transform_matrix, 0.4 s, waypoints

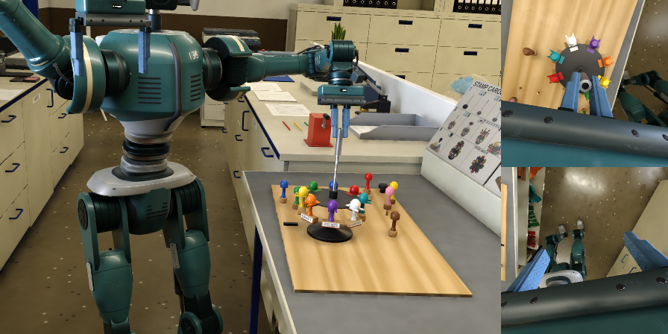R 388 -269 480, 0 0 -100, 0 -100 0, 110. L 371 354 289, 27 -15 -95, -51 -86 0, 15. Base. Camera 1334 -678 621, -75 58 -30, 60 80 5
right matrix: 1.000 0.000 0.000 0.388 0.000 -1.000 0.001 -0.269 0.000 -0.001 -1.000 0.480; gripper: 0.110
left matrix: 0.820 -0.507 0.266 0.371 -0.483 -0.862 -0.154 0.354 0.307 -0.002 -0.952 0.289; gripper: 0.015
base: 0.000 0.000 0.000

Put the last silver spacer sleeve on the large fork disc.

right matrix: 1.000 0.000 0.000 0.388 0.000 -1.000 0.000 -0.269 0.000 0.000 -1.000 0.480
left matrix: 0.819 -0.507 0.267 0.371 -0.483 -0.862 -0.155 0.354 0.308 -0.002 -0.951 0.228; gripper: 0.000
